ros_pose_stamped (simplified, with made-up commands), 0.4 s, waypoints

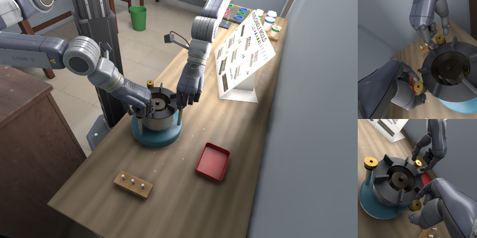R 459 -62 170, 0 -1 -100, 50 87 0, 20, tips 15 23 124, 15 71 126, 6 44 74, -10 40 65, -22 39 59. L 490 86 171, 0 1 -100, -65 76 1, 19, tips 15 -23 124, 15 -71 125, 6 -44 72, -10 -40 64, -21 -39 58. Base. Camera 847 -221 649, -48 41 -77, 55 83 10
right_pose: {position: {x: 0.4589, y: -0.0617, z: 0.1697}, orientation: {x: 0.258, y: 0.966, z: -0.002, w: 0.002}}
right_gripper: {position: 0.0199}
right_thumb: {thumb_x: 0.0147, thumb_y: 0.0226, thumb_z: 0.1240}
right_index: {index_x: 0.0154, index_y: 0.0712, index_z: 0.1257}
right_middle: {middle_x: 0.0061, middle_y: 0.0438, middle_z: 0.0736}
right_ring: {ring_x: -0.0101, ring_y: 0.0400, ring_z: 0.0649}
right_little: {little_x: -0.0217, little_y: 0.0391, little_z: 0.0592}
left_pose: {position: {x: 0.4904, y: 0.0856, z: 0.1710}, orientation: {x: -0.344, y: 0.939, z: 0.003, w: 0.001}}
left_gripper: {position: 0.0190}
left_thumb: {thumb_x: 0.0148, thumb_y: -0.0233, thumb_z: 0.1240}
left_index: {index_x: 0.0150, index_y: -0.0709, index_z: 0.1254}
left_middle: {middle_x: 0.0063, middle_y: -0.0436, middle_z: 0.0720}
left_ring: {ring_x: -0.0100, ring_y: -0.0399, ring_z: 0.0641}
left_little: {little_x: -0.0215, little_y: -0.0390, little_z: 0.0582}
base: {forward: 0.0000, left: 0.0000, turn_left: 0.000}

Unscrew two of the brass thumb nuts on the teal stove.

right_pose: {position: {x: 0.4584, y: -0.0604, z: 0.1695}, orientation: {x: 0.523, y: 0.853, z: -0.003, w: 0.001}}
right_gripper: {position: 0.0204}
right_thumb: {thumb_x: 0.0149, thumb_y: 0.0222, thumb_z: 0.1240}
right_index: {index_x: 0.0154, index_y: 0.0709, index_z: 0.1256}
right_middle: {middle_x: 0.0060, middle_y: 0.0439, middle_z: 0.0739}
right_ring: {ring_x: -0.0101, ring_y: 0.0400, ring_z: 0.0657}
right_little: {little_x: -0.0214, little_y: 0.0391, little_z: 0.0587}
left_pose: {position: {x: 0.4899, y: 0.0864, z: 0.1703}, orientation: {x: -0.064, y: 0.998, z: 0.002, w: -0.001}}
left_gripper: {position: 0.0194}
left_thumb: {thumb_x: 0.0149, thumb_y: -0.0230, thumb_z: 0.1240}
left_index: {index_x: 0.0149, index_y: -0.0706, index_z: 0.1253}
left_middle: {middle_x: 0.0063, middle_y: -0.0437, middle_z: 0.0732}
left_ring: {ring_x: -0.0100, ring_y: -0.0400, ring_z: 0.0653}
left_little: {little_x: -0.0215, little_y: -0.0391, little_z: 0.0593}
base: {forward: -0.0001, left: -0.0001, turn_left: 0.000}
